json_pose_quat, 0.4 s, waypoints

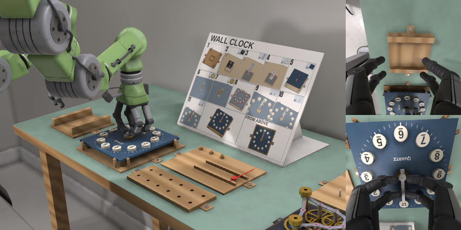R 466 48 36, -4 0 -100, 1 100 0, 13, tips 19 -16 129, 18 13 129, -18 10 130, -18 -11 130. L 427 306 93, 0 0 -100, 100 0 0, 80, tips 18 48 147, 18 -48 147, -18 -48 146, -18 48 146. Base. Camera -297 -1075 588, 59 73 -35, 76 -65 -6
{"right": {"position": [0.466, 0.048, 0.036], "rotation": [0.022, -0.006, -1.000, -0.002], "gripper": 0.013, "thumb": [0.019, -0.016, 0.129], "index": [0.018, 0.013, 0.129], "middle": [-0.018, 0.010, 0.130], "ring": [-0.018, -0.011, 0.130]}, "left": {"position": [0.427, 0.306, 0.093], "rotation": [0.001, -0.706, -0.708, 0.001], "gripper": 0.080, "thumb": [0.018, 0.048, 0.147], "index": [0.018, -0.048, 0.147], "middle": [-0.018, -0.048, 0.146], "ring": [-0.018, 0.048, 0.146]}, "base": [0.000, 0.000, 0.000]}

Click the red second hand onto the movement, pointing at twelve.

{"right": {"position": [0.466, 0.046, 0.048], "rotation": [0.017, -0.005, -1.000, 0.001], "gripper": 0.021, "thumb": [0.019, -0.019, 0.130], "index": [0.018, 0.018, 0.130], "middle": [-0.018, 0.019, 0.130], "ring": [-0.018, -0.018, 0.130]}, "left": {"position": [0.426, 0.305, 0.093], "rotation": [0.000, -0.708, -0.706, -0.002], "middle": [-0.018, -0.048, 0.147]}, "base": [0.001, -0.001, 0.000]}
